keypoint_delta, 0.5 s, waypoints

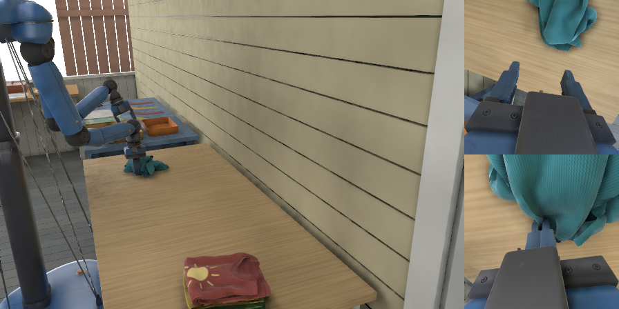R -488 726 1892, -2 100 0, 92 2 40, 4. L -553 551 2095, 38 92 -13, -86 30 -41, 70. Base. Camera 753, -1 33 95, 100 3 0

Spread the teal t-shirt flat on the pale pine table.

R487440490526501518517497514 L500500500 B500500500
